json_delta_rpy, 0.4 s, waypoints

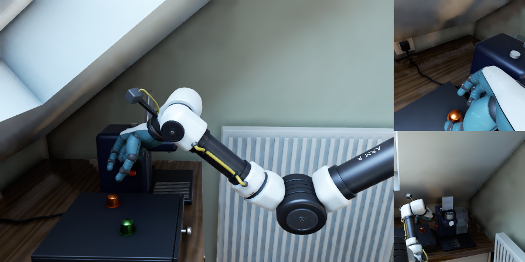R 637 -381 152, 47 27 -84, 52 -85 2, 31, tips 15 15 124, 15 78 126, 6 43 74, -10 40 66, -21 39 60. Camera 475 256 441, -4 -96 -29, -100 4 1

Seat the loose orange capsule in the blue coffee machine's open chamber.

{"arm": {"position": {"x": 7.6, "y": -2.6, "z": -32.7}, "rotation": {"roll": -0.4, "pitch": 3.1, "yaw": -1.5}, "thumb": {"thumb_x": 0.1, "thumb_y": -0.3, "thumb_z": 0.1}, "index": {"index_x": 0.6, "index_y": 0.2, "index_z": -0.2}, "middle": {"middle_x": 0.2, "middle_y": 0.1, "middle_z": 0.5}, "ring": {"ring_x": 0.0, "ring_y": 0.1, "ring_z": 0.4}, "little": {"little_x": 0.2, "little_y": 0.0, "little_z": 0.2}}}
